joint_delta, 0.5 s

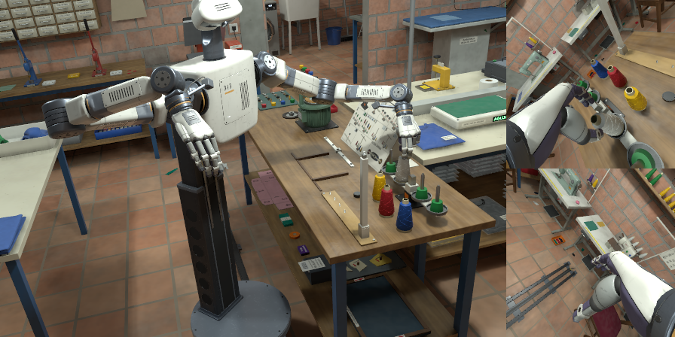R joints 65 110 -38 134 -91 79 -132, 359 -419 476, 0 -1 -100, 96 -29 0, 96, tips 15 -12 123, 21 106 124, 4 106 125, -13 107 122, -28 104 102. L joints 29 55 -20 75 88 -73 -60, 556 435 183, 2 1 -100, -58 82 -1, 55, tips 15 -11 125, 24 -81 125, 7 -82 126, -10 -40 60, -22 -39 55. Torso joints 828. Base. Camera 1143 -1187 976, -57 69 -44, 80 59 -10

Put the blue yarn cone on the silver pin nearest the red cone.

Rt500500500 L564447446616357528795499t500500500i500500500m500500500r500500504l500499504 B500500500
